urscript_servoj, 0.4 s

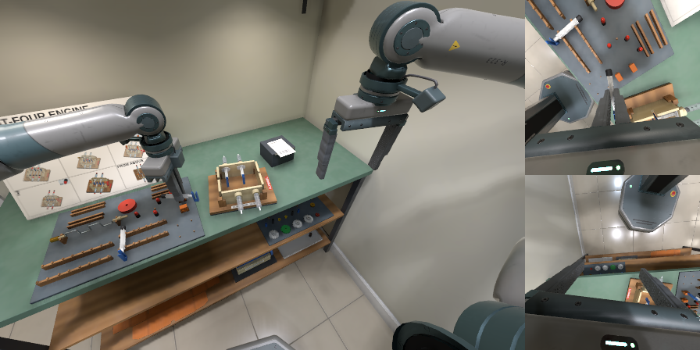R joints 119 60 -95 129 -66 97 -111, 431 -296 273, 0 0 -100, 0 100 0, 128. L joints 91 33 -89 106 92 -92 -30, 579 135 122, -1 0 -100, 97 -23 -1, 8. Torso joints 648. Base. Head -13 43. Camera 136 -20 578, 71 -17 -69, -23 -97 0
servoj([2.0819, 1.0528, -1.6543, 2.2466, -1.1484, 1.6931, -1.9324]) # right
rq_move(0) # right
servoj([1.5923, 0.5805, -1.5481, 1.8521, 1.5998, -1.5998, -0.5316]) # left
rq_move(239) # left
set_torso([0.648])
set_base([0.000, 0.000, 0.0000])
set_head([-0.2301, 0.7510])

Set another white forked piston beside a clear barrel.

servoj([2.0871, 1.0520, -1.6509, 2.2425, -1.1414, 1.6975, -1.9337]) # right
servoj([1.6273, 0.3445, -1.5686, 1.6290, 1.6193, -1.5861, 0.2089]) # left
rq_move(255) # left
set_torso([0.645])
